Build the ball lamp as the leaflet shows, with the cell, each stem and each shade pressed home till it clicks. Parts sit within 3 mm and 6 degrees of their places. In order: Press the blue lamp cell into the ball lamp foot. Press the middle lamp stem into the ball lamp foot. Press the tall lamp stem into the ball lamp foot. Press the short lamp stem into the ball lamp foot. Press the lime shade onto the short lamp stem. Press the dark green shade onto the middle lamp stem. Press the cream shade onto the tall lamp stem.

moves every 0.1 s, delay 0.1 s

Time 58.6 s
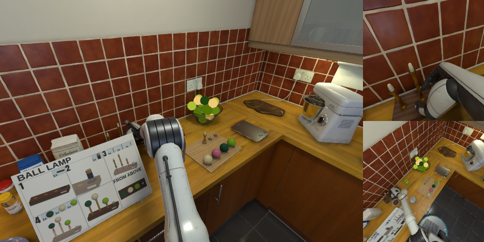C533 R412666458428569498496499600025t522534676i522598678m509562598r486556588l469557580e489572342 E458532

Rr500500503l500500502
R501500499r500500502l500500501
Rm499500501
R501499499
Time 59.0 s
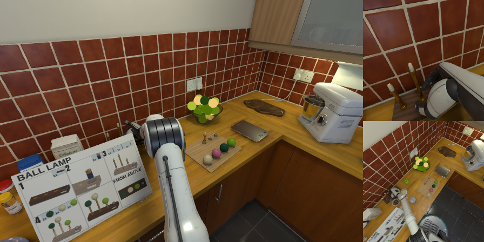C533 R412666458428569498496499600024t522535676i521598678m509562605r486557593l469556584e489572342 E458532

R504494499
R509489499
R517485498
R524483497
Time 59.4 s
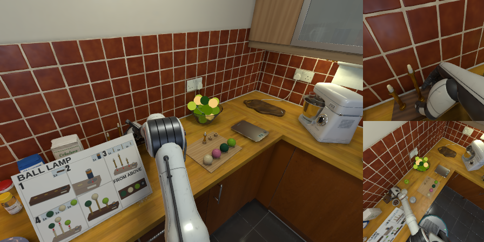C533 R414664458428569498496499600024t522535676i521598678m509562605r486557594l470555584e490571341 E458532

R532480496500500500500
R540481495500501499500
R545482494499501500500
R548484494499501500500
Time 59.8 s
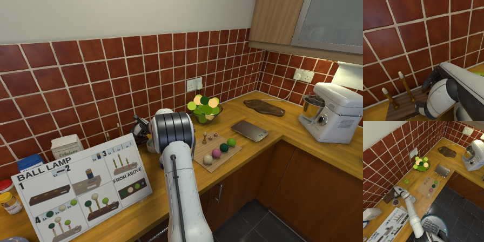C533 R428657457428569499497498600024t522535676i521598678m509562605r486557594l470555584e497564336 E458532

R550486496
R549488497499500500500
R550490500
R550491501499500500500
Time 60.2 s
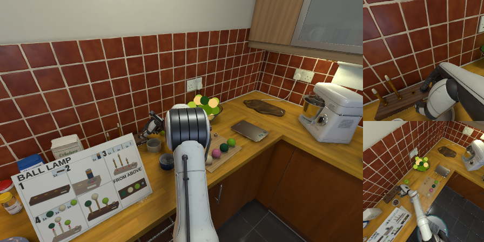C533 R449651455428569501500499600024t522535676i521598678m509562605r486557594l470555584e505559332 E458532

R550492503
R550493504500500500500
R551494505500501500500
R551494505
